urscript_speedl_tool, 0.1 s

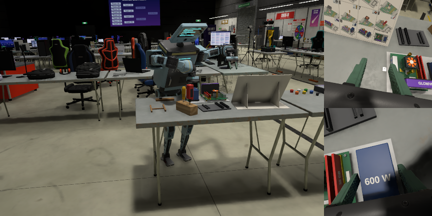R 276 515 2136, 6 87 -49, -99 1 -12, 79. L 660 342 2262, 1 67 -74, -100 0 -1, 46. Base. Camera 611, -1 30 95, 100 2 0

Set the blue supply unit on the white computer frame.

speedl(in_tool([0.048, 0.001, -0.084, 0.00, 0.00, 0.00]), a=5) # right
rq_move(71) # right
speedl(in_tool([0.000, 0.000, 0.000, 0.00, 0.00, 0.00]), a=5) # left
rq_move(149) # left
set_base([0.000, 0.000, 0.00])
